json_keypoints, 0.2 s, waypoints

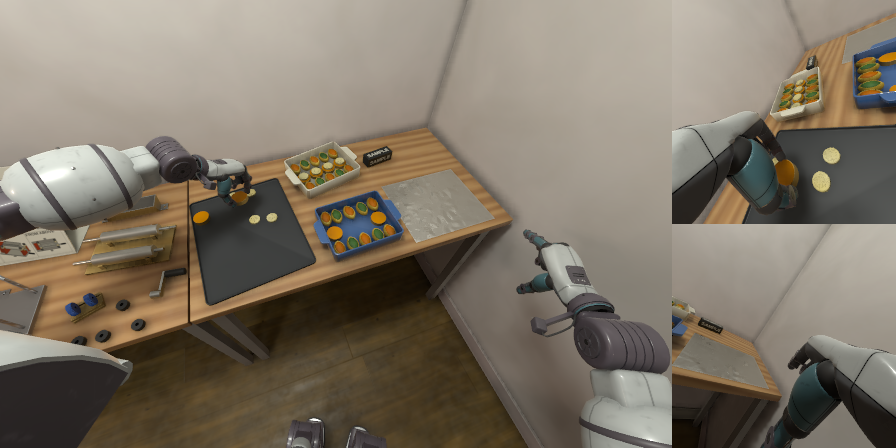R 515 -413 935, 56 -1 -83, 83 -2 56, 86, tips 21 -14 152, 22 130 153, 9 54 93. L 647 405 902, 1 0 -100, -95 32 -1, 27, tips 21 -25 153, 22 -89 155, 9 -54 83. Base. Head 9 53. Camera 129 11 1518, 59 9 -80, 15 -99 0
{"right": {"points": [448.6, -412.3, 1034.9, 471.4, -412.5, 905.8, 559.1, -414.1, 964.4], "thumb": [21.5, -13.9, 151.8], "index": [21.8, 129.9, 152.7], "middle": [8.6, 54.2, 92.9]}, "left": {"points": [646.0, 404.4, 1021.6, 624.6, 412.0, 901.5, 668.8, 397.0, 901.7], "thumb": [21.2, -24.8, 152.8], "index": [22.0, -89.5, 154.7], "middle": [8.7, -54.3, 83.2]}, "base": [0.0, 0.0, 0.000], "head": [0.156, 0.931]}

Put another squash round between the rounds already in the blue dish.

{"right": {"points": [449.1, -412.4, 1035.4, 471.8, -412.5, 906.2, 559.7, -414.2, 965.0], "thumb": [21.2, -13.5, 151.9], "index": [22.0, 129.5, 152.5], "middle": [8.6, 54.1, 92.8]}, "left": {"points": [643.8, 350.0, 1021.6, 628.9, 353.3, 901.5, 659.9, 346.9, 901.7], "thumb": [21.4, -29.4, 152.2], "index": [22.2, -86.0, 154.1], "middle": [8.7, -54.3, 83.8]}, "base": [0.1, -0.1, 0.000]}
